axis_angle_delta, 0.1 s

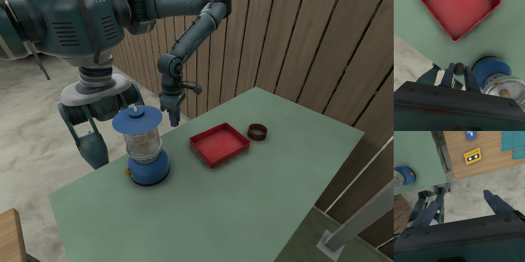R 322 -446 453, 0 0 -100, 0 -100 0, 110. L 377 133 138, 1 0 -100, 52 -86 0, 25. Base. Camera 857 -179 570, -58 50 -65, 65 76 0

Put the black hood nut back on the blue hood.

right position: 0.0 0.0 0.0
left position: 0.0 -0.1 5.7; rotation: -0.11 0.36 0.93 1.3; gripper: 1.9
